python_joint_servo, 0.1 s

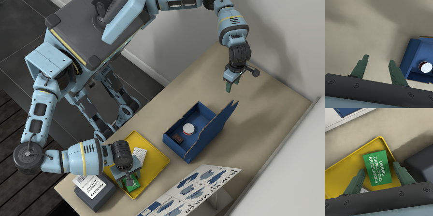R joints 112 64 -96 115 -108 77 -104, 484 -331 28, 17 -6 -98, -38 -93 -1, 70. L joints 136 38 -110 84 101 -79 37, 601 251 151, 9 0 -100, -10 -99 -1, 50. Torso joints 386. Base. Camera 822 -627 1330, -29 43 -86, 80 60 3
right.servo_j([1.947, 1.112, -1.684, 2.001, -1.888, 1.342, -1.811])
right.gripper.move(0.070)
left.servo_j([2.368, 0.668, -1.915, 1.463, 1.762, -1.380, 0.646])
left.gripper.move(0.050)
torso.move(0.386)
base.move(0.000, 0.000, 0.000)

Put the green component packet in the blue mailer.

right.gripper.move(0.067)
